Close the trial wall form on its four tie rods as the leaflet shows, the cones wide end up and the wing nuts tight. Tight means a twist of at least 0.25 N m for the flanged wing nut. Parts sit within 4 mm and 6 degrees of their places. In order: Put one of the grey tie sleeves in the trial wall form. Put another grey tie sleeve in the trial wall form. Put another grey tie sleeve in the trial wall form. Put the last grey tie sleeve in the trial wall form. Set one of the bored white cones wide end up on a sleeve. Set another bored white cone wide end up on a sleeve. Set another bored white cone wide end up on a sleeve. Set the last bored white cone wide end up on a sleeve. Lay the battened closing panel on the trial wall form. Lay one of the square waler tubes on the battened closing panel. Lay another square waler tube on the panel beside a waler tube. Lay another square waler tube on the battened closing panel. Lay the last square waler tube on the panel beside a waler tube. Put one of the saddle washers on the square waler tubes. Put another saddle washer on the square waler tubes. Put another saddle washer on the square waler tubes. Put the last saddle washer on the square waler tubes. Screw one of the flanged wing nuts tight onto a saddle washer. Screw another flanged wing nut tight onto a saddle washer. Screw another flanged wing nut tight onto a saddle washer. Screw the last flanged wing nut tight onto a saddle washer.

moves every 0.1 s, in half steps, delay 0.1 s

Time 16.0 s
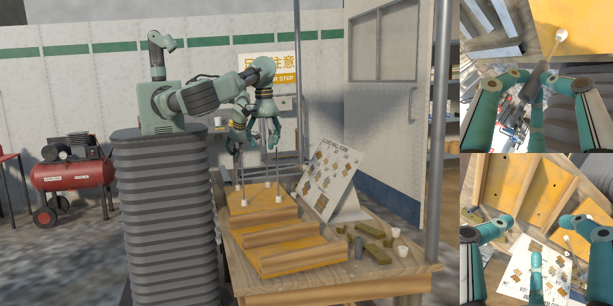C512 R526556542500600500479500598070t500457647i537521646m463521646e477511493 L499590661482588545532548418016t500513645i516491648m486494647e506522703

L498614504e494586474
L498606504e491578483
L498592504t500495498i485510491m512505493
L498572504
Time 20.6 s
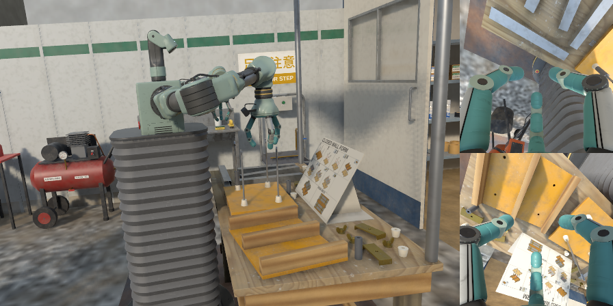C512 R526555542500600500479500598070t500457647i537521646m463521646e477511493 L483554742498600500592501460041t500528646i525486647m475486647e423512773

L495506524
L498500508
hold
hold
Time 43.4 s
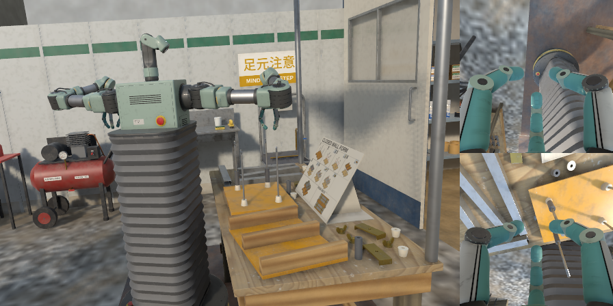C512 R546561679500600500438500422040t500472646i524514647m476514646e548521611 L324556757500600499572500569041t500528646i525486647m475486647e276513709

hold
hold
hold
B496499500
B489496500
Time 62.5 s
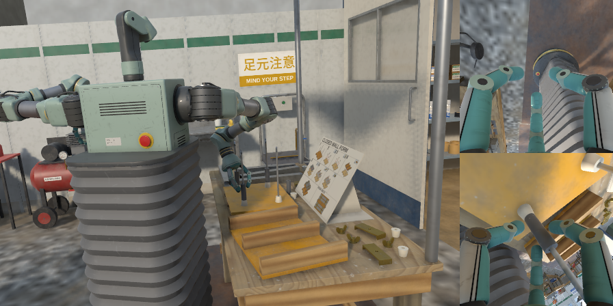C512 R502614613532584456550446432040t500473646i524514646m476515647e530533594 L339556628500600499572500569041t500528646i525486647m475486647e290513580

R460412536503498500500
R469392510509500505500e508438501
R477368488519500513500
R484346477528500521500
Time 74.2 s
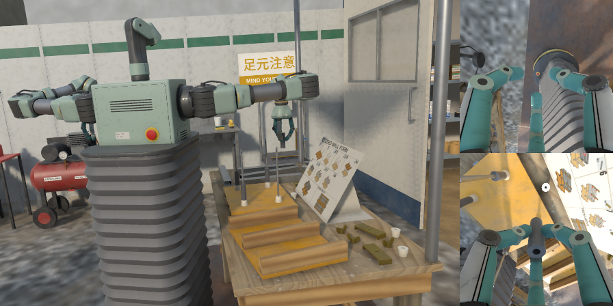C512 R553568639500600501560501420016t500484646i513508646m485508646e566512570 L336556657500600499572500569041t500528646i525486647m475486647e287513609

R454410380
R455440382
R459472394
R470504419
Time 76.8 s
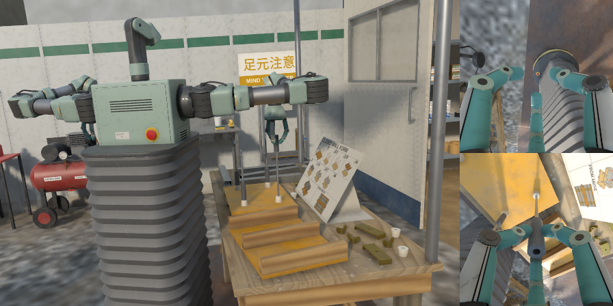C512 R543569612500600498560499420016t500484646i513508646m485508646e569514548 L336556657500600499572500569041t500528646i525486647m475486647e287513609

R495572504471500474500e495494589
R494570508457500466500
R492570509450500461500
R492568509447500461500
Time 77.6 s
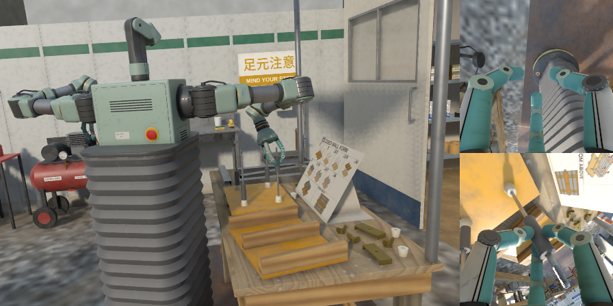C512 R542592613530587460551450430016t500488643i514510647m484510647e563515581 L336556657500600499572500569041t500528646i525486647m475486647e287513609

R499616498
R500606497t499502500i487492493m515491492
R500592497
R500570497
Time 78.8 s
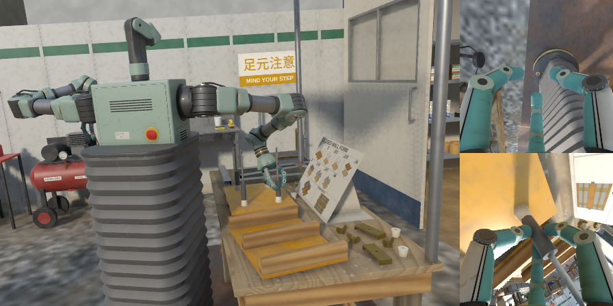C512 R542618613532584457550446432025t500483644i518512646m481513647e558531590 L336556657500600499572500569041t500528646i525486647m475486647e287513609

Rt500493502m496501500
Rt500497502
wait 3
R494488508
R484476521
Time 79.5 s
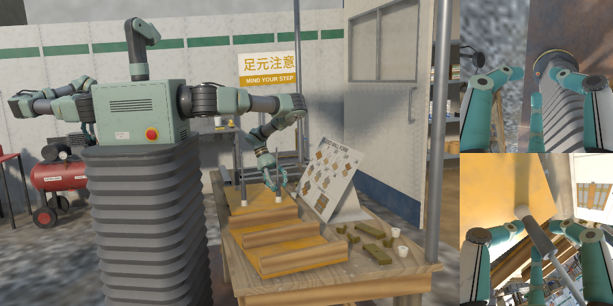C512 R542618613532584457550446432040t500472647i524514647m476515647e558531590 L336556657500600499572500569041t500528646i525486647m475486647e287513609

R467454542498500501500
R456434557t500497500i503501500m497501500
R453410562500502500500
R456388554501506502500
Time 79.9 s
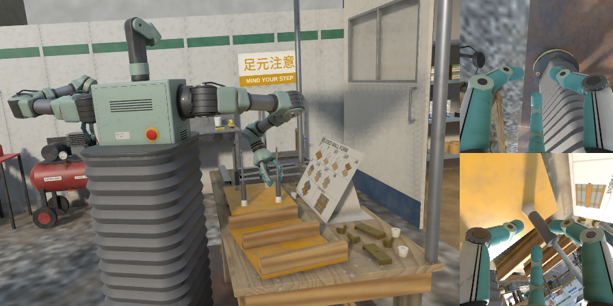C512 R537611620532584456550446433043t500471647i525515647m474515647e556529594 L336556657500600499572500569041t500528646i525486647m475486647e287513609

R471364537504518502500
R489344514508530506500
R517340483511542507500
R546348455513548510500
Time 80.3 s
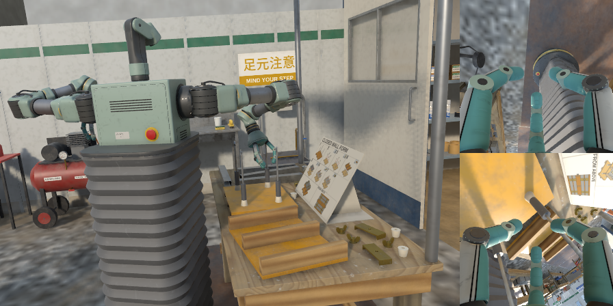C512 R533591626526586456544448426046t500469647i527515647m473516647e555518598 L336556657500600499572500569041t500528646i525486647m475486647e287513609

R577374424515554509500
R601402402516556507500
R617430387518560506500
R624452380519564505500
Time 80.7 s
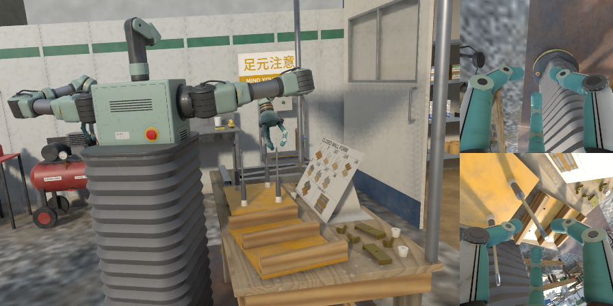C512 R544571615510590458523457413046t500469647i527515647m473516647e563508579 L336556657500600499572500569041t500528646i525486647m475486647e287513609

R628468375521566504500
R629478374521568501500
R626488373520568499500
R625496375522570498500
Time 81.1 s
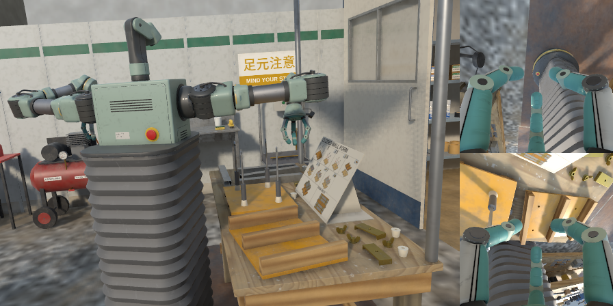C512 R563566597495595468491468406046t500469647i527515647m473516647e568512548 L336556657500600500572500569041t500528646i525486647m475486647e287513609

R625502375522570495500e476552367 L499498498
R626506373522572492500e471530376
R627510371520574489500e466510386
R627516371519574485500e467500403
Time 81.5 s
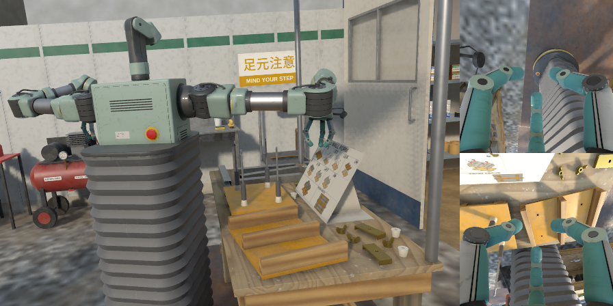C512 R582567579487598484456480413046t500469647i527515647m473516647e565522526 L336556657500600499572500569041t500528646i525486647m475486647e287513609

R625524372517574483500e467498416
R623532376516572482500
R620550378516572482500
R616564382515570480500
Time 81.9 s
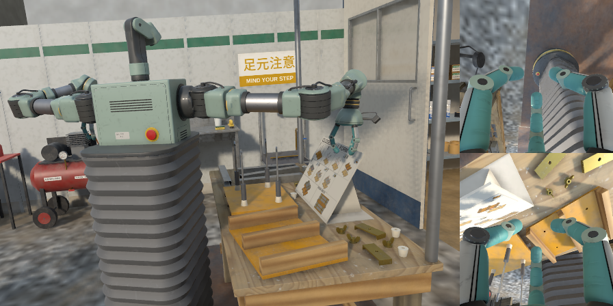C512 R602571559491600498424492436046t500469647i527515647m473516647e560522511 L336556657500600500572500569041t500528646i525486647m475486647e288513609

R606586393512568480500
R595604402509566480500e481572487
R579626417508564478500
R564642432505562478500
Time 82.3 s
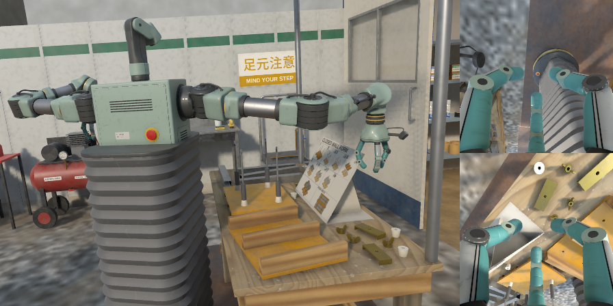C512 R619585543502600506405503468046t500469647i527515647m473516647e557529506 L336556657500600500572500569041t500528646i525486647m475486647e288513609

R546658452504556479500e482602512
R533664468502552480500e479606522
R520664481502546483500e477608532
R511652491501540486500
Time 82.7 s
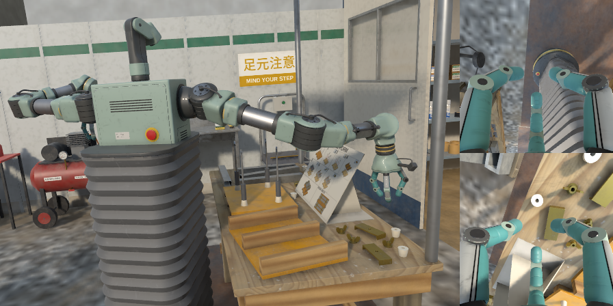C512 R628609534514599505401514498046t500469647i527515647m473516647e554543507 L336556657500600500572500569041t500528646i525486647m475486647e288513609

R506622498501528489500
R500588500499518493500
R500550500
hold
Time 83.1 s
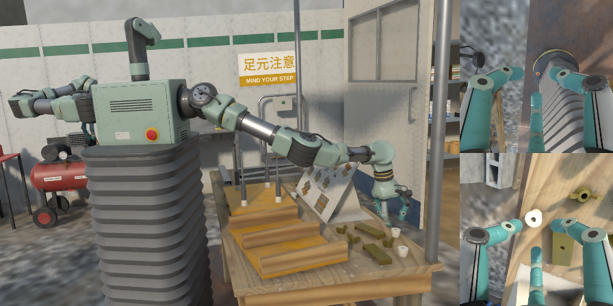C512 R629628534520598503403519514046t500469647i527515647m473516647e551556513 L336556657500600499572500569041t500528646i525486647m475486647e288513609

hold
hold
hold
R508508494502500499500
R516522492
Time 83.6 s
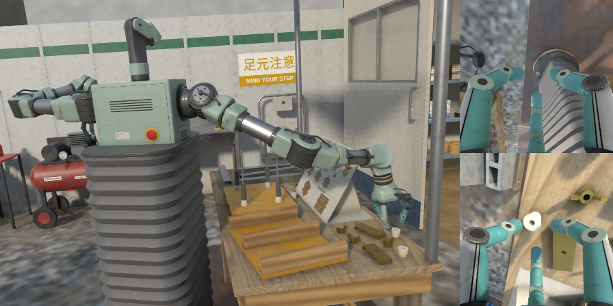C512 R629630534520598502403520514046t500469647i527515647m473516647e551558514 L336556657500600500572500569041t500528646i525486647m475486647e288513609

R521536491
R517542496t500505500i496498500m504498500
R510532497t500506500m505497500
Rt500506500i495498500m505497500
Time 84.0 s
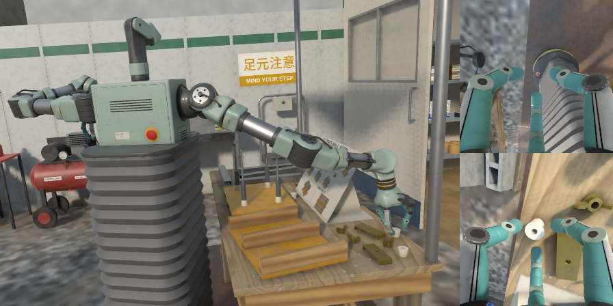C512 R632635533520598503403520515044t500470647i526515647m473515647e553559520 L336556657500600500572500569041t500528646i525486647m475486647e288513609

Rt500506500i495497500m505497500
Rt500506500i496497500m505497500
Rt500506500i496497500m505497500
Rt500506500i495497500m505497500
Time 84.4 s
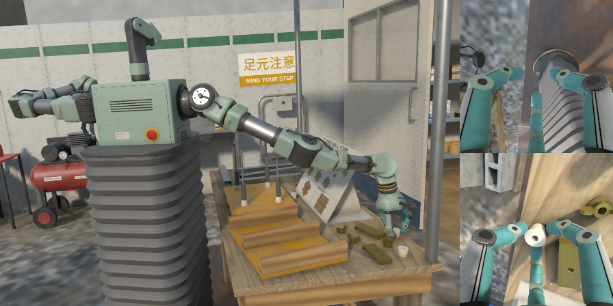C512 R633637533520598503403520514029t500479647i520512647m480512647e554560522 L336556657500600499572500569041t500528646i525486647m475486647e288513609

Rt500504500i495498500m503498500
Rt500502499i499499499m503498499
Rt500505497i495497497m507496496
Rt500509496i491495495m511493494
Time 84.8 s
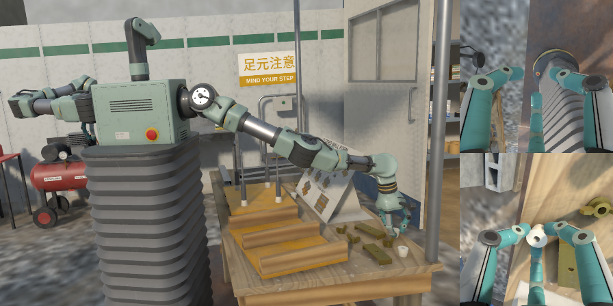C512 R633637533521598503403520515024t500482648i518510647m482511648e554560522 L336556657500600500572500569041t500528646i525486647m475486647e288513609

Rt500510495i488494494m513492493
Ri489494495
Rt500509496
hold
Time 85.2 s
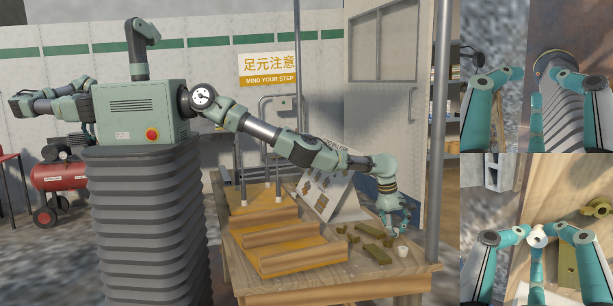C512 R633638533521598503403520515021t500484646i517510646m483510647e554560522 L336556657500600499572500569041t500528646i525486647m475486647e288513609

hold
R491482502
R480464504500498500500
R459432507500490500500e469488414
R442406508500482500500e461476395
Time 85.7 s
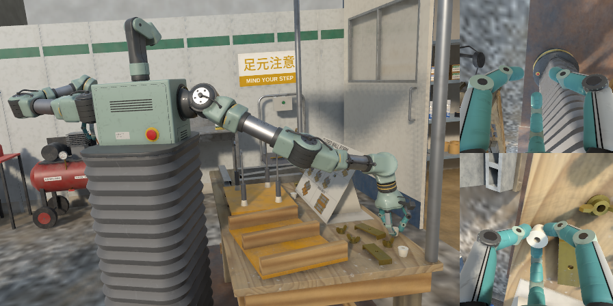C512 R632636533521598503403520514021t500484646i517510646m483510647e553559520 L336556657500600499572500569041t500528646i525486647m475486647e288513609

R425380515500470500500e458460385
R408362521500460500500e456446386
R398352530501450502500e459436396
R388350537501446502500
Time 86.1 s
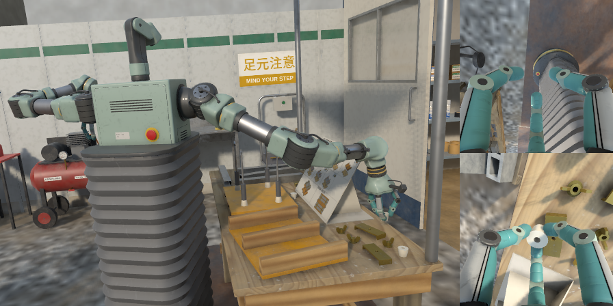C512 R622620535521598505402520502021t500484646i517510646m483510647e547555503 L336556657500600500572500569041t500528646i525486647m475486647e288513609

R383356544500440503500
R378360550500438503500e475426438
R373368557500434503500e482432453
R371376564500430503500e489440468
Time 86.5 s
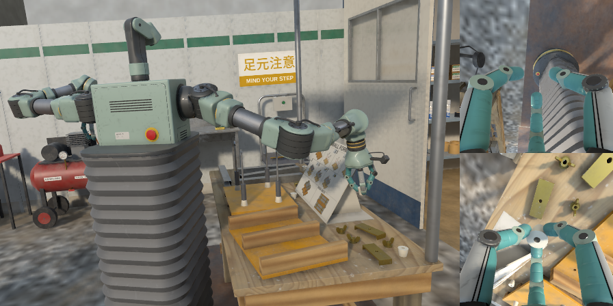C512 R605598542518598511406520473021t500484646i517510646m483510647e541544490 L336556657500600499572500569041t500528646i525486647m475486647e288513609

R369386571500428503500
R367394578500426503500
R363402586500424503500e522448508
R363412594501424504500e537458529
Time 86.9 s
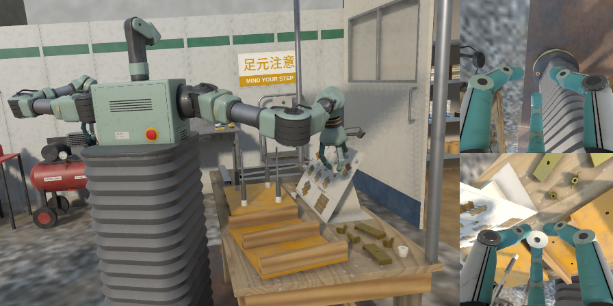C512 R585580552512598516422519441021t500484646i517510646m483510647e540534485 L336556657500600500572500569041t500528646i525486647m475486647e288513609

R362422603501422504500e552466551
R361432608500422503500e565470571
R363440614500422503500e577472594
R366450620500422503500e586472621
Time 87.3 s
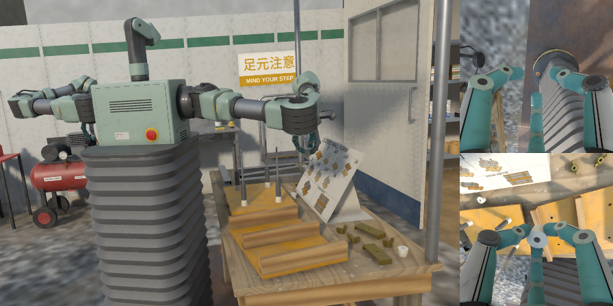C512 R564567568504598519451518415021t500484646i517510646m483510647e546528491 L336556657500600500572500569041t500528646i525486647m475486647e288513609

R368460626500422503500e589466647
R370468632500422503500t500508497i489495495e587462669
R373476635500424503500
R377482640500426503500
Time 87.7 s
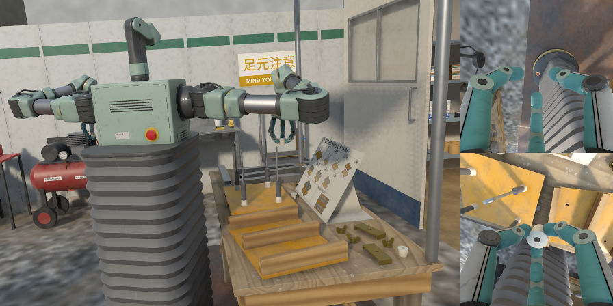C512 R543561587496598517490517402021t500483646i517510646m483510647e560523511 L336556657500600500572500569041t500528646i525486647m475486647e288513609

R382490643498428501500
R386496648500430500500
R394500649500434500500
R403504647501440502500
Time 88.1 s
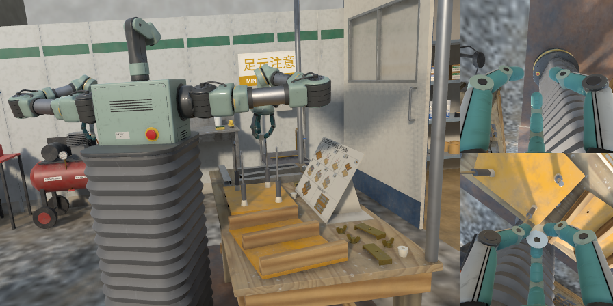C512 R525559609489599513529516405021t500483647i517510646m483510647e568514543 L336556657500600499572500569041t500528646i525486647m475486647e288513609

R413506643501444502500
R420510643501450502500e454478677
R431510634501454502500e449482655
R444508621500462500500
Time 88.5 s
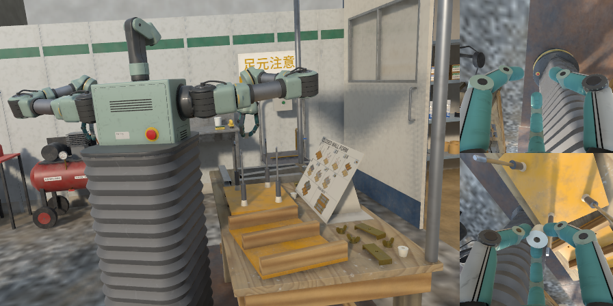C512 R510560632485599508557515419021t500483647i517510646m483510647e565509574 L336556657500600499572500569041t500528646i525486647m475486647e287513609

R454506615502466499500
R460506615502470499500
R467506605503476500500
R476504587501482502500
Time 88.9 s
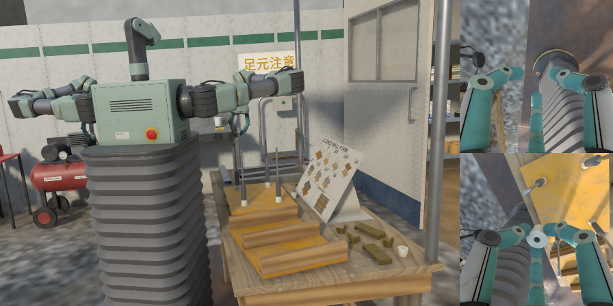C512 R502561651484599505572515432021t500483647i517510646m483510647e556507594 L336556657500600500572500569041t500528646i525486647m475486647e287513609

R486502555
R493500529
R499498508502498499500
hold
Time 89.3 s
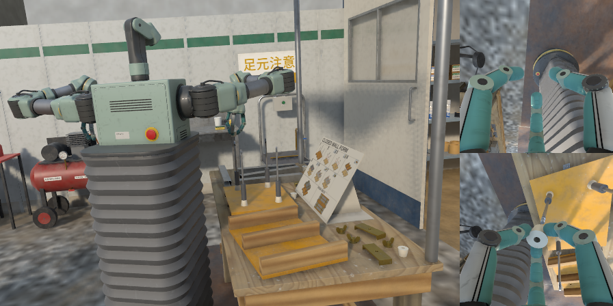C512 R498562663483598504577515438021t500483647i517510646m483510647e550507603 L336556657500600499572500569041t500528646i525486647m475486647e287513609

hold
hold
hold
hold
hold
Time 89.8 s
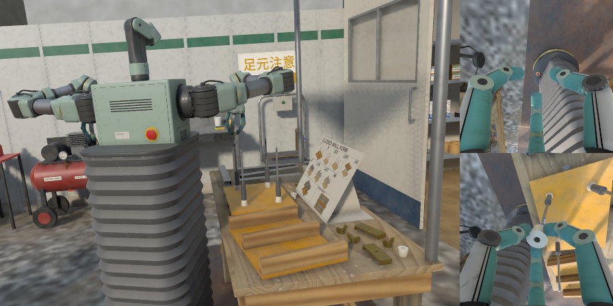C512 R498562663484599504577515438021t500483647i517510646m483510647e550506604 L336556657500600499572500569041t500528646i525486647m475486647e287513609

hold
R502498496
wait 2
R503512497501500502500
R503526497
R505532496
R503532497501500502500
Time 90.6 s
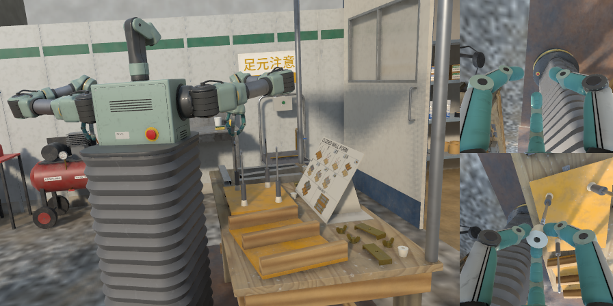C512 R499564663483598504577516438021t500483647i517510646m483510647e550507603 L336556657500600499572500569041t500528646i525486647m475486647e287513609

R503524497
R502520496
hold
hold
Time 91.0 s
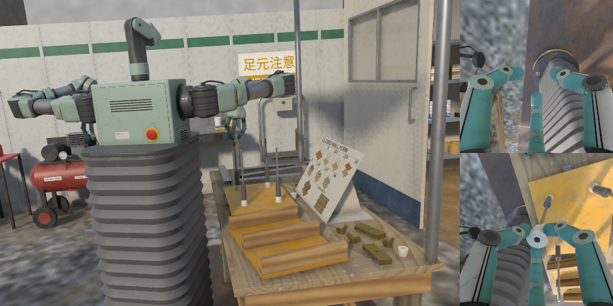C512 R499569663483598505577516438021t500483647i517510646m483510647e551510603 L336556657500600499572500569041t500528646i525486647m475486647e287513609

hold
hold
R499510498495500488500
R497522500493500475500t500506497i492496496m510494495
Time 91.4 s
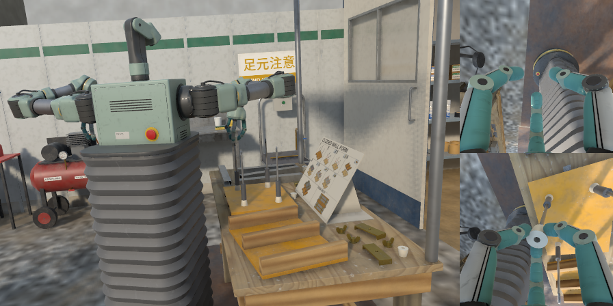C512 R499569663483598505577517438021t500483647i517510646m483510647e551511603 L336556657500600499572500569041t500528646i525486647m475486647e287513609

R493540501483500460500t500502499i497499499m503498499
R493554504475500451500t500499500i501500500m499500500
R491564505467500444500t500498500i502501500m498501500
R491570505460498442500t500497500i503502500m498502500
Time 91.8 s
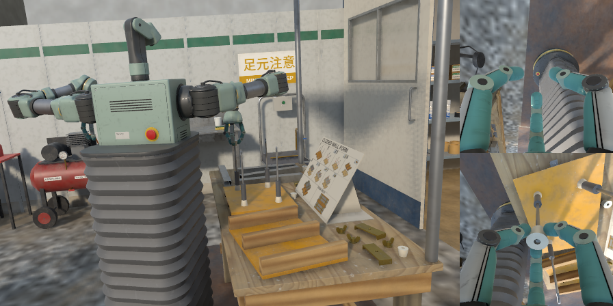C512 R499576663502600495578495438023t500483647i518510646m481510647e545509611 L336556657500600500572500569041t500528646i525486647m475486647e287513609

R491570505458498442500
R491572505460498445500i501501500
R494580502466500455500i498499500
R496590501475500466500i498499500
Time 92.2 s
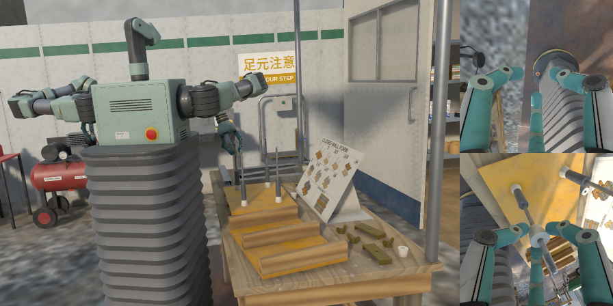C512 R498587664532591474571459444029t500480647i520512646m480512647e525508627 L336556657500600499572500569041t500528646i525486647m475486647e287513609

R499590498
R500584497
R500568497m501499499
R502552496t500495500i501501499m498501499
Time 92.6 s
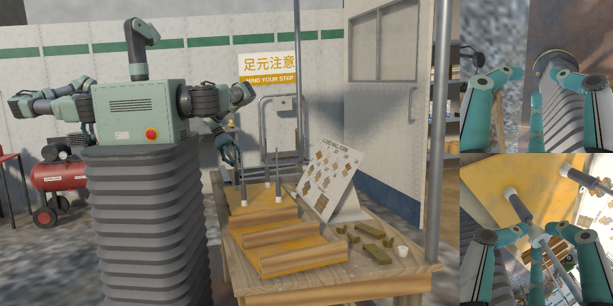C512 R498601664542584466566446448028t500480647i519511647m479512647e512517634 L336556657500600499572500569041t500528646i525486647m475486647e287513609

R500532497t500489500i508504500m492504499
Ri509505500m492505499
Ri507503500m496502500
Ri502501500
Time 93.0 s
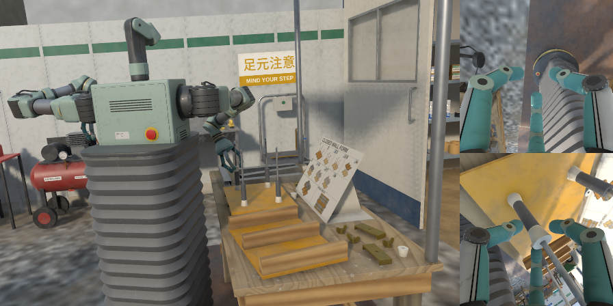C512 R498607664542584466566446448045t500470647i526515646m473516646e511522635 L336556657500600500572500569041t500528646i525486647m475486647e287513608

hold
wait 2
R492486506
R480472516
R457450533
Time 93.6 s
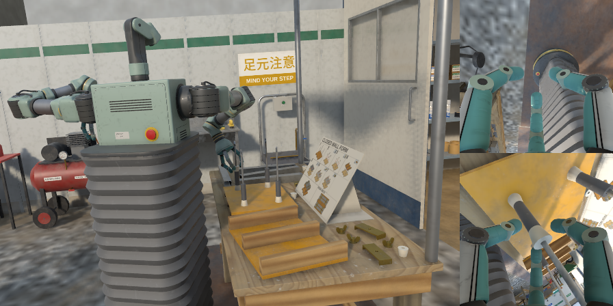C512 R497606664542584466566446448046t500469647i527515646m473516646e511522635 L336556657500600499572500569041t500528646i525486647m475486647e287513609

R440430547
R432406559500506500500
R434382564500514500500
R448362553503526503500
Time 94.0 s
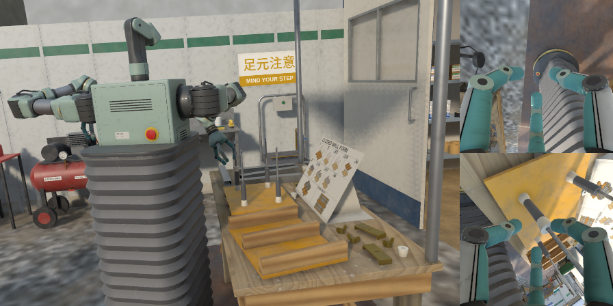C512 R488596672542584465565446447046t500469647i527515646m473516646e502517638 L336556657500600499572500569041t500528646i525486647m475486647e287513609

R467348535504538505500
R503350497506548508500
R537364457506554508500
R572390415506558508500e645430443
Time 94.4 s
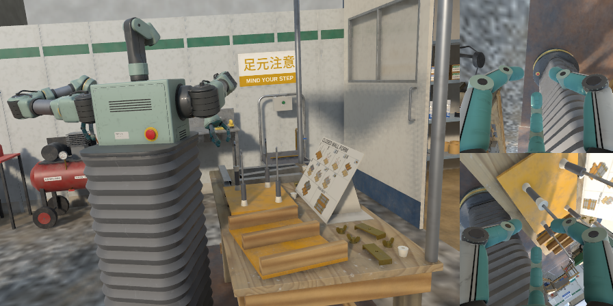C512 R483573677532586460555448434046t500469647i527515646m473516646e493506639 L335556657500600499572500569041t500528646i525486647m475486647e287513609

R594414384506564508500e684452419
R609436364508568509500e704476395
R615452357509572508500
R617464353511576507500
